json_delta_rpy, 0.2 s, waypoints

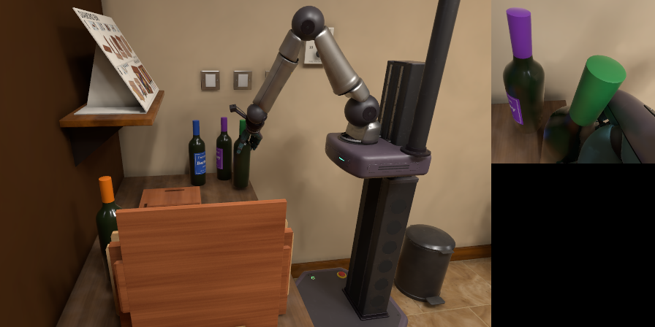R 438 -271 192, 36 -19 -91, -49 -87 -1, 67, tips 14 8 125, 21 90 126, 3 90 125, -13 83 122, -28 87 110. Base. Camera 650 1010 631, -16 -92 -37, -99 17 2

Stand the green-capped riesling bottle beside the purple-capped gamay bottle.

{"arm": {"position": {"x": -0.4, "y": -7.3, "z": -11.9}, "rotation": {"roll": -0.3, "pitch": -0.3, "yaw": -0.8}, "grip": 0.54, "thumb": {"thumb_x": 4.1, "thumb_y": 48.9, "thumb_z": -14.0}, "index": {"index_x": -0.4, "index_y": -28.3, "index_z": -3.0}, "middle": {"middle_x": 1.4, "middle_y": -17.3, "middle_z": -2.2}, "ring": {"ring_x": 0.5, "ring_y": -5.4, "ring_z": -0.8}, "little": {"little_x": -0.1, "little_y": 0.8, "little_z": 0.0}}}
